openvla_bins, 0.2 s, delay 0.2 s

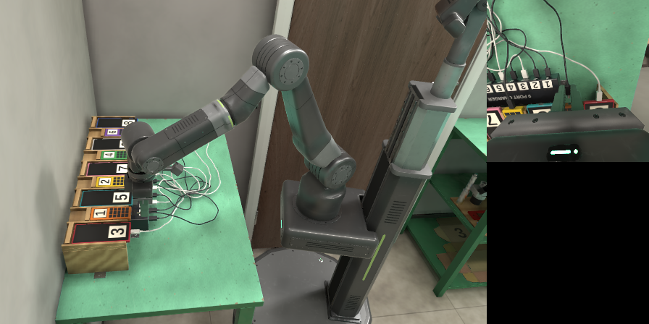R -263 128 1070, -10 79 61, 17 62 -77, 10. Camera 895, 11 -79 -61

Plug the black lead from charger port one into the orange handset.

128 128 128 128 128 128 0
